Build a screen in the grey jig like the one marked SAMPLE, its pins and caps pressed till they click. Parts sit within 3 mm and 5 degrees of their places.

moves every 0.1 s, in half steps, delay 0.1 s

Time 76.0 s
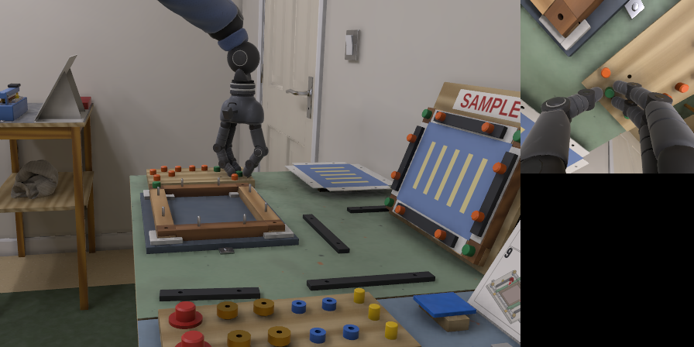C513 R490573579500600500411500546014t500482677i515518678m485518678e427453494

Rt500505500i500495500m500495500
Rt500506500i500495500m500495500
Rt500501500i500495500m500494500
Rt500503498i500498499m500498499
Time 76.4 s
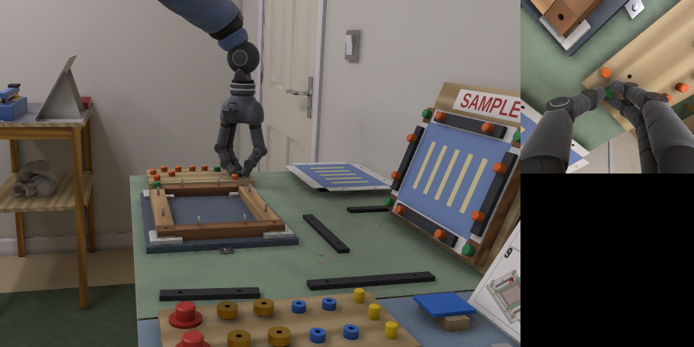C513 R490573579500600500411500546006t500485677i515514679m485513679e427453494

Rt500504498m500498498
Rt500504498
hold
Ri500498499
hold
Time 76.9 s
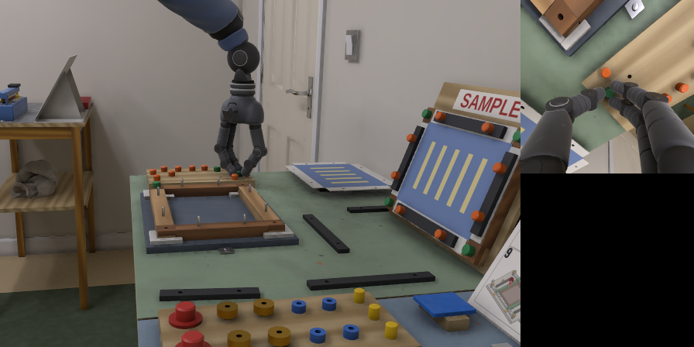C513 R490573579500600500411500546005t500486677i515514678m485513678e427453494

R498498500
R498484500
R498468498
R498454496
R499452486
